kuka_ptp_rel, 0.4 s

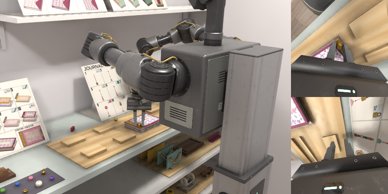R joints 104 19 -124 78 -63 19 -124, 611 -227 902, -1 0 -100, 100 4 -1, 29. L joints 99 -5 -112 102 -66 4 -28, 425 -16 874, 0 0 -100, 70 71 0, 23. Torso joints 718. Base. Camera -556 945 1466, 66 -68 -32, -71 -70 1

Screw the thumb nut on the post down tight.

R: PTP_REL {A1 -0.22, A2 0.00, A3 -0.04, A4 -0.05, A5 0.15, A6 -0.16, A7 0.00}
L: PTP_REL {A1 -1.75, A2 0.50, A3 1.93, A4 -0.47, A5 -2.34, A6 -1.20, A7 47.39}
SET_torso({t1 2.2})
